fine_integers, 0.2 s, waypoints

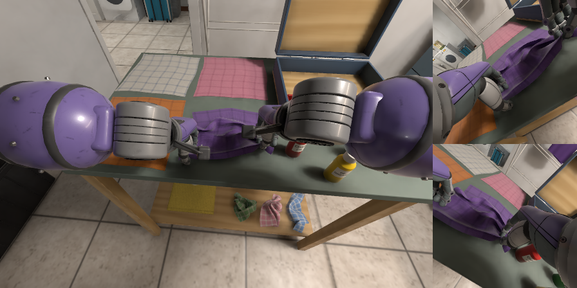R 473 -80 47, 2 0 -100, 100 8 2, 0, tips 14 41 125, 22 54 125, 3 50 126, -13 47 122. L 451 98 16, 1 0 -100, -100 6 -1, 31, tips 15 -23 125, 21 -69 125, 4 -69 125, -13 -68 122. Base. Head 5 52. Camera 189 7 393, 61 5 -79, 9 -100 0
47293,-8035,4670,21151,23004,139,0,1428,4101,12453,2153,5403,12527,279,5012,12598,-1261,4726,12156,45093,9763,1558,-21491,22817,-168,3119,1482,-2278,12507,2136,-6889,12544,394,-6905,12523,-1267,-6817,12192,0,0,0,876,9070

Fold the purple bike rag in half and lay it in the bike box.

47271,-8038,4593,21153,23005,135,0,1676,5898,11787,1993,4449,12174,410,4311,12273,-1260,4795,12155,45194,9788,1459,-21657,22617,-202,1990,1485,-2941,12393,2136,-6389,12544,394,-6405,12523,-1267,-6217,12192,-27,63,-1,894,9068
